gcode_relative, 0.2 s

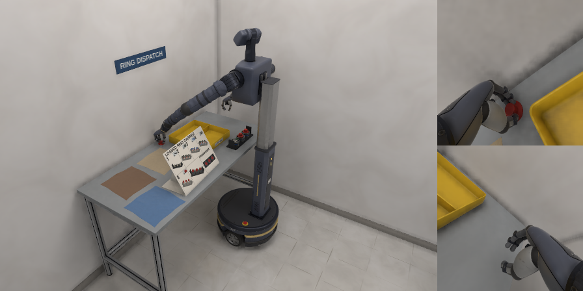R 401 -281 137, 0 0 -100, 100 9 0, 28, tips 15 25 124, 24 68 125, 7 68 125, -10 40 66, -22 39 59. L 644 310 19, 0 0 -100, -100 0 0, 20, tips 15 -29 124, 24 -63 125, 6 -66 125, -10 -40 64, -21 -39 57. Base. Camera -905 1826 1246, 47 -72 -51, -84 -55 0

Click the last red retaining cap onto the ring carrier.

T1 G91 G1 X0.0 Y0.0 Z0.0 A0.0 B0.0 C0.0 S28.2
T2 G91 G1 X0.0 Y0.0 Z0.0 A0.0 B0.0 C0.0 S5.0
T2 M100 (index) -0.1 1.7 -0.2
T2 M100 (middle) 0.1 2.2 -0.7
T2 M100 (ring) 0.1 0.1 -2.7
T2 M100 (little) 0.1 -0.3 -1.3
